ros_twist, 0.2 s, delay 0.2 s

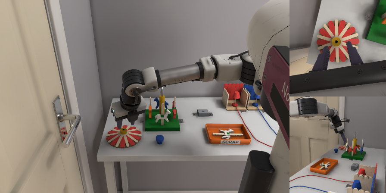R 552 519 875, 31 27 -91, 66 -75 1, 42. Camera -132 267 1383, 85 22 -48, 24 -97 -2

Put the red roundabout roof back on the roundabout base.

twist: {linear: {x: 0.000, y: 0.000, z: 0.000}, angular: {x: 0.00, y: 0.00, z: 0.00}}
gripper: {position: 0.045}
